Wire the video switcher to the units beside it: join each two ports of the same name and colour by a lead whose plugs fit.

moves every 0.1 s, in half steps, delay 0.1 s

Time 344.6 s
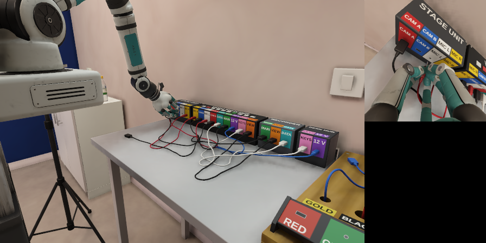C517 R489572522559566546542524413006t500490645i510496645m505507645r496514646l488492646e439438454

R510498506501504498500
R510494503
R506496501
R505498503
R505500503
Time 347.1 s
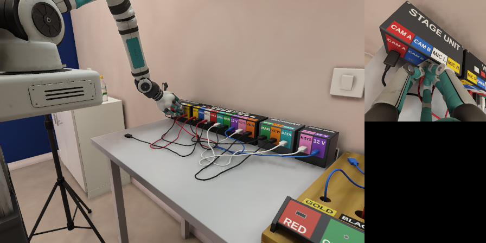C517 R494572526561566544540523411003t500493643i509497644m504506644r497513646l489492646e441440455

R523500521t500515489i475508480m485479480r515473477l527514478
R518498516t500505495i486504489m492489489r508483486l517510486
R513498510t500485501i509497499m506508499r494502497l494502497
R507498504t500472504i525492503m516521503r484516501l478496501
R499496497t500476504i529491504m515520504r483518502l475496502
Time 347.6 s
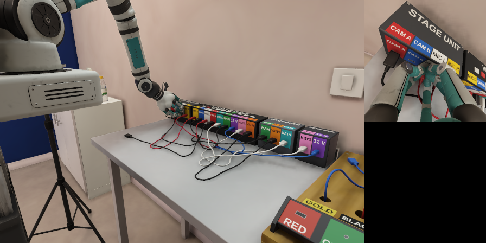C517 R494572527561566544540523411020t500480644i509497640m508513643r492517644l483492644e441440455

R498496496t500482503i534489507m514518504r484516503l476495503
R502492501t500488501i535489506r490509501l489498501
R503490502t500495500i535488505r493505500l494499500
R506486501i536487506
R506478501t500501500i536487505
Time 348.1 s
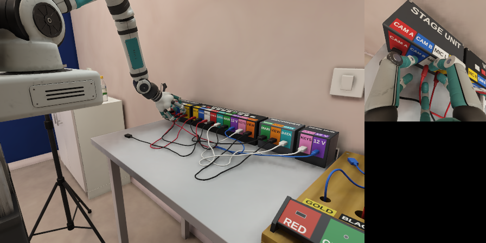C517 R493571525562565545540524411061t500461647i527492642m522530647r477531646l463488646e440439455

R503472499t500502500i520492506m499499500r499501500l500500501
R498456496t500501500i511495505l500499500
R492444490t500505498i500499502m495494497r505494498l507502498
R474450473499494502500t500510497i489503498m491488495r510487496l515505495
R457464455497484501500t500514495i478507493m488484492r513483493l520507493
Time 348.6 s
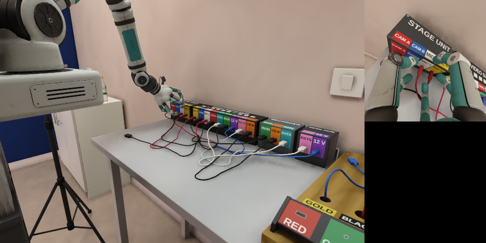C517 R490562523561565546541524412049t500467645i533489645m518525644r480528645l468489645e438430449

R453478450498474499500t500497502i503499502m503504502r498503502l497499502
R458490454500466500500t500494502i506498503m506508504r497505503l494498503
R463498457499462502500t500491503i511497504m508511505r494509504l490497504
R465500458499462502500
R462500458500462500500
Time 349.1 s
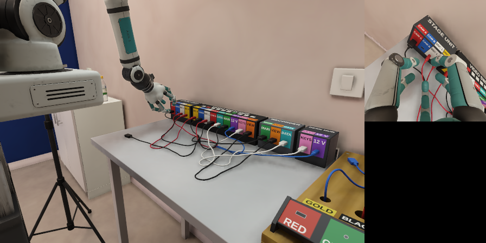C517 R478559511545566561566523428053t500465646i533490646m520528646r480528646l467490646e439421442

R462498458500462500500
R462498458499462502500
R462498458497460501500
R462498458498460499500
R464498459500462500500
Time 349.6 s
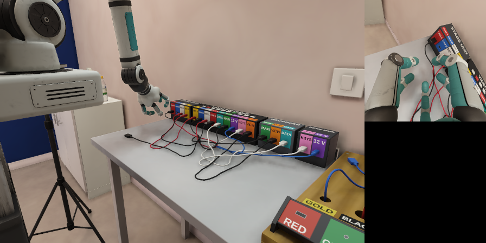C517 R467559501521567572587521455055t500464646i534489646m520528646r479529646l467489646e444418436

R464498459499462502500
R464498459499460502500
R464498459500460500500
R462500458500460500500
R461500460499460502500
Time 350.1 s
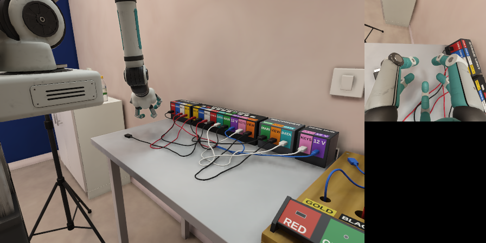C517 R458559492497567574596521484055t500464646i534489646m521528646r479529646l467489646e449417431

R463498461499462502500
R463498461497462501500
R463500461498462499500
R463502461500460500500
R464504459499460502500
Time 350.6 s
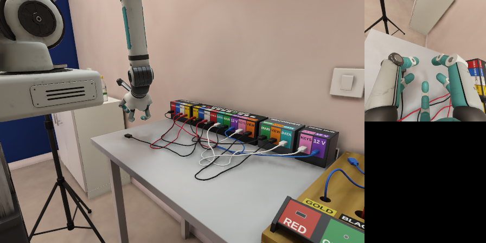C517 R446559481470568567595521522055t500464646i534489646m521529646r479529646l467489646e455416427

R464510462499462502500
R467516466499462502500
R472520469497466501500
R478520475498472499500
R486514485500482500500
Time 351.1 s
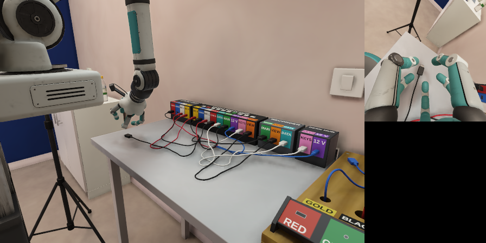C517 R438564473450569553584522550055t500464646i534489646m521529646r479529646l467489646e459420428

hold
hold
hold
R501502514500498500500
R501510529500494500500
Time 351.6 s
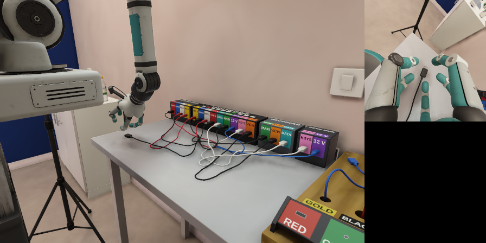C517 R437565473448568551582523553055t500464646i534489646m521529646r479529646l467489646e459421429

R500524539500490500500
R500536539502490501500
R501546526502492501500
R501548510
R498540499
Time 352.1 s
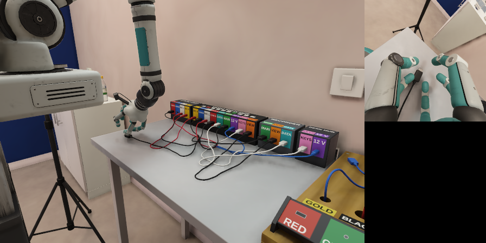C517 R437575481444568547577523559055t500464646i534489646m521529646r479529646l467489646e462432438

R499528497
R499514497
R502504497t500501500i499500500m499499500r500499500l501500500
R500502496t500505500i495501500m497496500r502497501l504501501
R503504495t500508500i492502500m495493500r504494501l507502501
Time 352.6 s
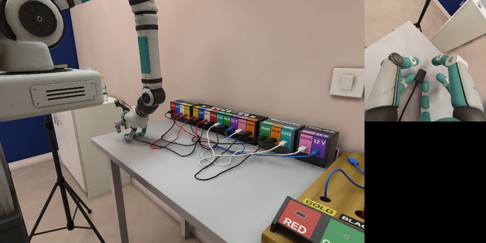C517 R437579481444568547577523559052t500466646i533490646m520527647r481527646l469489646e463436440

R504506493t500510500i490503500m494491500r505492501l509503501
R504506493t500511500i489504500m493491500r505491500l510504500
R503504495t500511500i489504500m493490500r499500500l502502500
R502502497t500500499i499500499m499499499r500497499l502503499
Rt500500498i497501497m498497497r502493497l506505496
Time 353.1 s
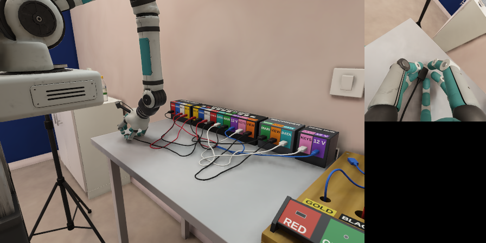C517 R438581480444568547577523559027t500480646i519494647m511516647r488522646l478490647e465437440

Rt500501497i495501495m497496495r504490495l509506495
hold
R499498497r502491496
Ri499500499
hold
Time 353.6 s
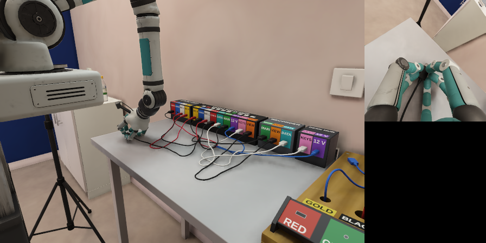C517 R438581480444568547578523559021t500481643i515495642m509512642r492520644l482489645e465437440

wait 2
R501482498i500500501
R500462500500502500500
R501446503500508500500
R502440504500516500500
R505444508500526500500
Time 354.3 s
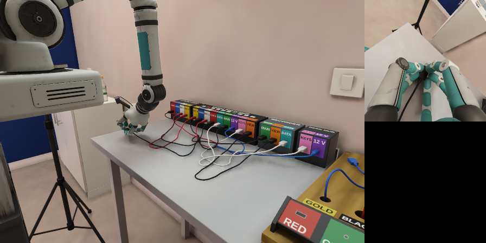C517 R438573481446568549580523556021t500481643i515495643m509512642r492520644l482489645e461428436

R509452512500532500500
R515462518500536500500
R519468523502538501500
R524476526502538501500
R529484529500538500500
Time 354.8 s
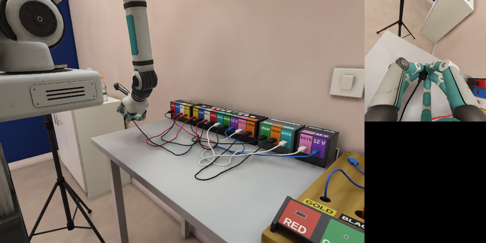C517 R442562487464568564593523528021t500481643i515495643m509512642r492520644l482489645e454419431

R530490532500538500500
R530494532501538498500
R530496532501536498500
R530496532500538500500
R529496534500538500500
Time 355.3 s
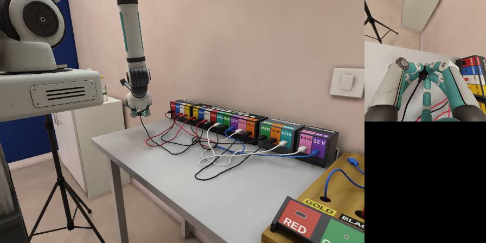C517 R451561496487568572597523495021t500481643i515495643m509512642r492520644l482489645e448418434

R529494534501538498500
R530496532501538498500
R530496532501538498500
R530496535500538500500
R529496534500538500500
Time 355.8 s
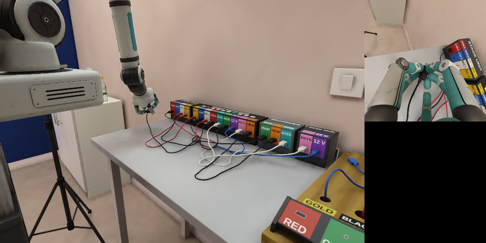C517 R460560506513568572590522463021t500481643i515495643m509512642r492520644l482489645e441419438

R529496534500538500500
R530496532501538498500
R531496533501538498500
R530496535500538500500
R530498535500538500500
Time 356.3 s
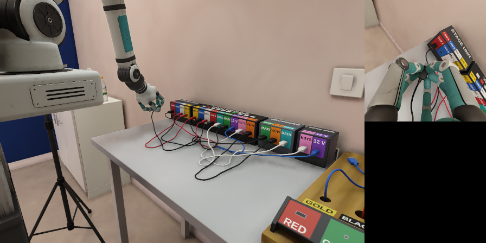C517 R468560514534568565574523437021t500481643i515495643m509512642r492520644l482489645e436421442

R531502533500538500500
R530508532500538500500
R531516530501536498500
R535534531501524498500
R540546531500510500500
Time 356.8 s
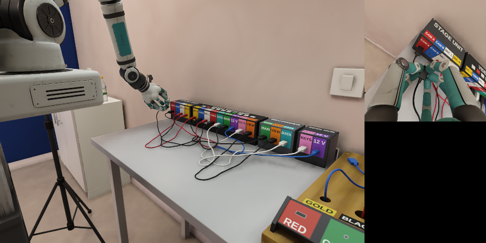C517 R477563524555568548547523415021t500481643i515495643m509512642r492520644l482489645e433430451

R536542526
R526530516
R510514506
Rt500502500i499501500m499499500r500491498l506507497
hold
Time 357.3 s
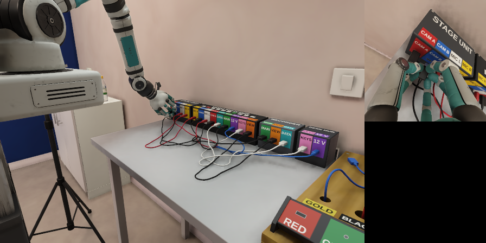C517 R484572530556568547545522414021t500481643i515495643m509512642r492520644l482489645e437438455

R501498498i498501499m499499500
Rt500501500i498501499m499498500r500490497l506508497
Rt500501500l507508497
Rt500501500r500490497
Rt500501500i499500500r500489497
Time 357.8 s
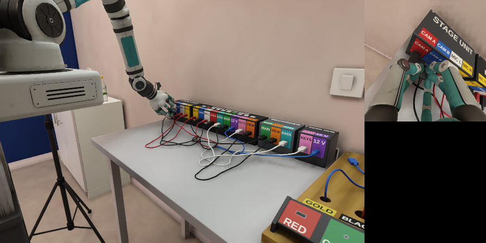C517 R484572530556568547545522414017t500483643i513496642m507510642r493520645l483489645e437438455

Rt500501500i498500500l507508496
Rt500502500m499498499r500489496
Ri498501500r500489496l507509496
Rm499498499
Rt500501500m498498499r500489496l508509496
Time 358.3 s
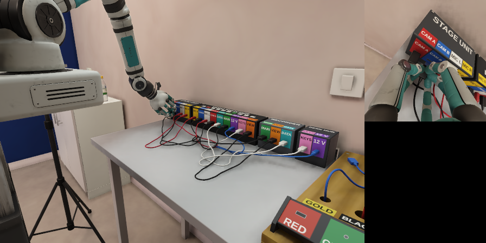C517 R484572530556568547545522414015t500485643i511496642m507510642r494519645l484488645e437438455

Ri498501499
Rm498497499r501488496
Rt500501499l508510495
hold
Rt500501500
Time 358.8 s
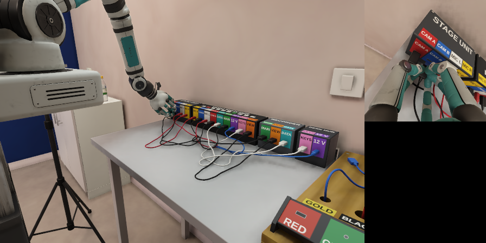C517 R484572530556568547545522414014t500486643i511496642m507510643r495518645l485488646e437438455

Rt500501500
hold
Ri498501499l509510495
hold
hold
hold
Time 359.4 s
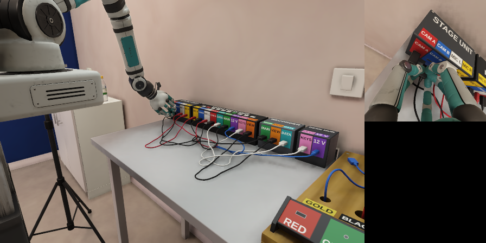C517 R484572530556568547545522414014t500487643i510496642m507510643r495518645l485488646e437438455

Rm498497498
hold
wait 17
R504498500501506505500
R509496505503508511500
R510496506502506508500
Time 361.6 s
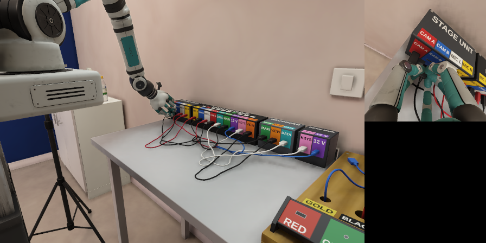C517 R485572531554570546542525413014t500487643i510496642m507510643r495518645l485488646e437438455

R509496505
R507498504
R505496503
R505498503
R508500502
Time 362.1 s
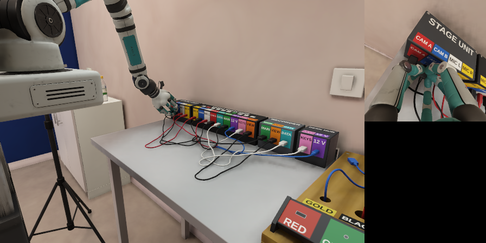C517 R486572532554571545541525412014t500487643i510496642m507510643r495518645l485488646e438438455

hold
hold
hold
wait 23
Rt500504498i495502497m496494496r503485493l512512493
Rt500510494i487505491m491487490r508478487l520515486
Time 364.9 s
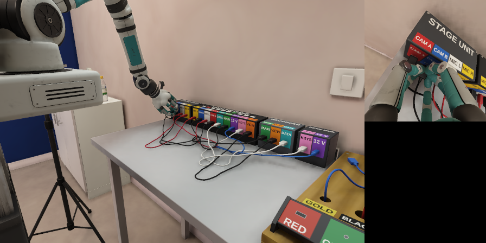C517 R486572532554571545541525412013t500487643i510497642m507510643r495518645l485488646e438439455

Rt500513492i483506488m488483486r510475483l524517482
Rt500510494i485505490m488484487r509476484l523517483
Ri488504491r508477485l522516484
Ri489503492m488485487
R508502502m488485488r507477486l521516485
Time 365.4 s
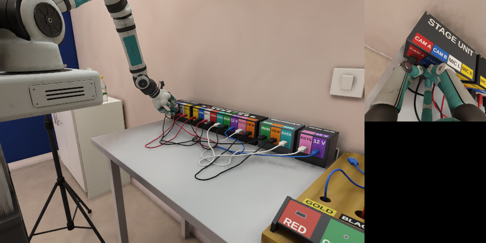C517 R486572532554571546541525412011t500489642i506499640m507510643r497517644l487488645e438439455

R511502504
R514502508
R517502510t500509495i490503493m489485488l520516486
R519502511
R519502511r506478487l520515486
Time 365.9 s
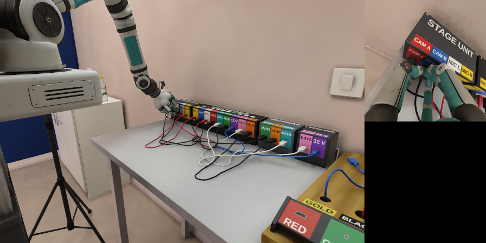C517 R488572533554571546541525412011t500489642i506499640m507510643r497517644l486488645e439439455

R519500511t500508495m489485488
Ri491502494l520515486
R519500511
Rm490486489
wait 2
R523500516
Rt500505497i494502496m493490493r505486492l514509492
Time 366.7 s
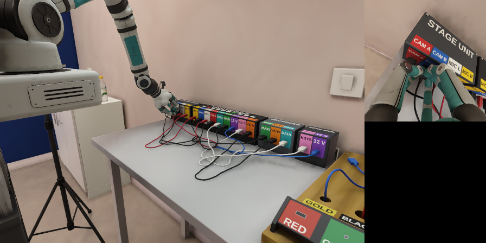C517 R488572533553571545541525412011t500489642i506499640m507510643r497517644l486488645e439440455

R517498510t500501499i499500499m498498498r501496498l504502498
R510498506t500499500i501500500m501500500r501500500l500499500
R503496499m501501500r500500499
R497492493t500499500r500500499l500499500
R494482491t500499500i501500500m500501500r499500500
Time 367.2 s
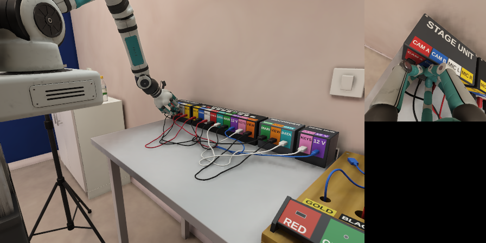C517 R488572533554571545541525412015t500488643i508498640m509512644r496519645l484487646e439439455

R493470489t500496500i503499500m501502500r498502500l498500499
R492454486t500490502i511496503m505507501r493504501l493501499
R495444478t500485503i517494505m508511502r489506502l488502501
R504436455t500484503i520493505m510513502r487508501l486501501
R514434431t500485502i518494503m509512502r488508501l487500501
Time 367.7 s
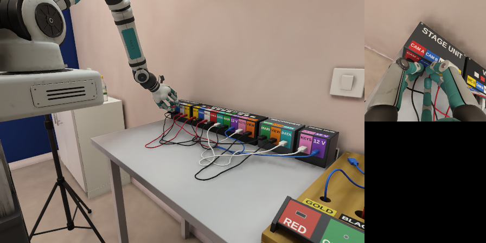C517 R487561530554571546541526412034t500475645i520494644m514520645r488523646l475488646e437428448

R525444412m506509501
R531456402i507497501
R533460399t500498500
R533460399m501501500
R533460399
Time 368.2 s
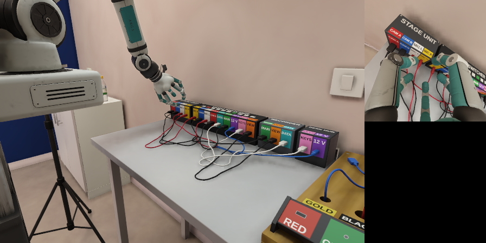C517 R494548506554571546541526412058t500463646i535489646m522530647r478530647l465488647e440413431

R531462402i501500500
R529464410
R524470421
R517478440
R512484461
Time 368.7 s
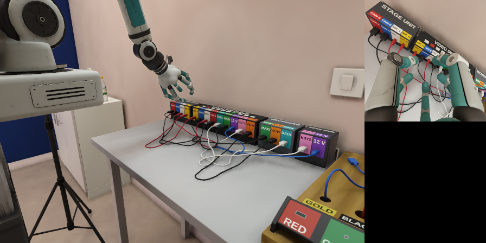C517 R501539483554571546541526412059t500463646i536489647m522530647r478530647l465488647e441404415

R507492481
R502496492
hold
hold
hold
